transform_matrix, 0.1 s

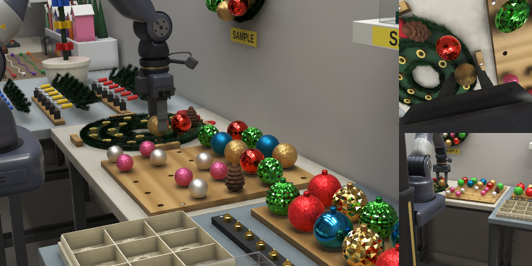R 459 69 43, 0 0 -100, -1 -100 0, 49. Base. Camera -32 -1342 423, 37 89 -26, 92 -40 -4
matrix: 1.000 -0.007 -0.001 0.459 -0.007 -1.000 0.003 0.069 -0.001 -0.003 -1.000 0.043; gripper: 0.049
base: 0.000 0.000 0.000

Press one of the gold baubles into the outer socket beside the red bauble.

matrix: 1.000 -0.007 0.001 0.458 -0.007 -1.000 0.003 0.069 0.001 -0.003 -1.000 0.032; gripper: 0.046
